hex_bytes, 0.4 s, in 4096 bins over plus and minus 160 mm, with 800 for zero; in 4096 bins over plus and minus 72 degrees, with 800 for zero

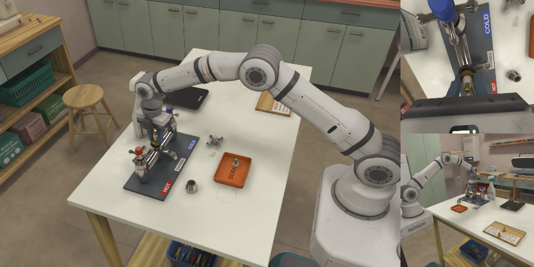R -170 784 863, 0 100 0, 88 0 -48, 30. Base. Camera 900, -1 66 75, 100 1 0

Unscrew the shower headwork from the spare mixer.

8008007FC8018022AFCFE800800800
